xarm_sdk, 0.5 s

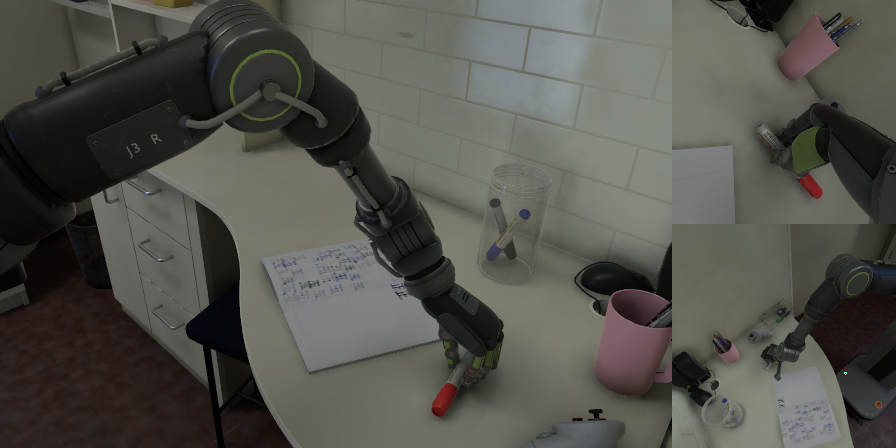R 525 -359 16, -7 2 -100, 36 -93 -4, 12, tips 16 34 113, 25 64 113, 7 62 115, -11 59 111, -28 59 99. Camera -4 -639 562, 61 61 -50, 71 -71 0
arm.set_servo_cartesian([525.3, -359.3, 16.2, -177.5, 3.1, 21.1])
arm.set_gripper_position(123)
arm.move_thumb(16.1, 34.5, 113.3)
arm.move_index(24.9, 63.7, 112.9)
arm.move_middle(6.5, 61.8, 114.6)
arm.move_ring(-11.3, 59.3, 111.2)
arm.move_little(-28.1, 58.9, 99.0)

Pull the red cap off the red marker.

arm.set_servo_cartesian([520.9, -357.9, 26.9, -177.4, 3.1, 20.9])
arm.set_gripper_position(0)
arm.move_thumb(18.3, 53.8, 106.2)
arm.move_index(24.0, 55.0, 111.0)
arm.move_middle(6.2, 55.6, 112.4)
arm.move_ring(-11.3, 57.6, 110.8)
arm.move_little(-28.1, 59.2, 99.0)
